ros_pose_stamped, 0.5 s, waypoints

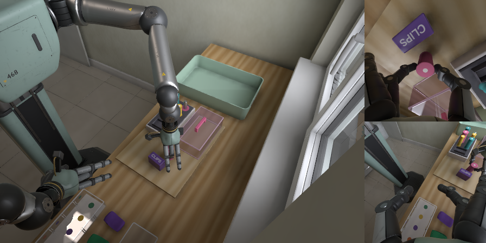R 424 -159 253, -38 68 -63, 87 49 1, 52, tips 0 -35 145, 23 103 129, 0 34 146, -23 101 131. L 584 146 70, 1 -2 -100, -64 77 -2, 33, tips 0 27 145, 23 -100 131, 0 -24 146, -23 -97 134. Base. Camera 859 -334 923, -27 58 -77, 88 47 4
right_pose: {position: {x: 0.4237, y: -0.1588, z: 0.2526}, orientation: {x: -0.453, y: -0.781, z: -0.220, w: 0.371}}
right_gripper: {position: 0.0522}
right_thumb: {thumb_x: 0.0000, thumb_y: -0.0355, thumb_z: 0.1446}
right_index: {index_x: 0.0230, index_y: 0.1030, index_z: 0.1287}
right_middle: {middle_x: 0.0000, middle_y: 0.0344, middle_z: 0.1463}
right_ring: {ring_x: -0.0230, ring_y: 0.1008, ring_z: 0.1309}
left_pose: {position: {x: 0.5835, y: 0.1457, z: 0.0697}, orientation: {x: -0.338, y: 0.941, z: -0.011, w: 0.000}}
left_gripper: {position: 0.0330}
left_thumb: {thumb_x: 0.0000, thumb_y: 0.0266, thumb_z: 0.1448}
left_index: {index_x: 0.0230, index_y: -0.0999, index_z: 0.1314}
left_middle: {middle_x: 0.0000, middle_y: -0.0241, middle_z: 0.1464}
left_ring: {ring_x: -0.0230, ring_y: -0.0971, ring_z: 0.1340}
base: {forward: 0.0000, left: 0.0000, turn_left: 0.000}

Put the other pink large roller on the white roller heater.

right_pose: {position: {x: 0.4240, y: -0.1595, z: 0.2524}, orientation: {x: -0.456, y: -0.779, z: -0.220, w: 0.369}}
right_gripper: {position: 0.0532}
right_thumb: {thumb_x: 0.0000, thumb_y: -0.0364, thumb_z: 0.1446}
right_index: {index_x: 0.0230, index_y: 0.1027, index_z: 0.1294}
right_middle: {middle_x: 0.0000, middle_y: 0.0346, middle_z: 0.1463}
right_ring: {ring_x: -0.0230, ring_y: 0.1029, ring_z: 0.1294}
left_pose: {position: {x: 0.5810, y: 0.1574, z: 0.1252}, orientation: {x: -0.338, y: 0.941, z: -0.011, w: 0.001}}
left_gripper: {position: 0.0180}
left_thumb: {thumb_x: 0.0000, thumb_y: 0.0157, thumb_z: 0.1419}
left_index: {index_x: 0.0230, index_y: -0.0880, index_z: 0.1401}
left_middle: {middle_x: 0.0000, middle_y: -0.0069, middle_z: 0.1414}
left_ring: {ring_x: -0.0230, ring_y: -0.0895, ring_z: 0.1398}
base: {forward: -0.0003, left: 0.0003, turn_left: 0.000}
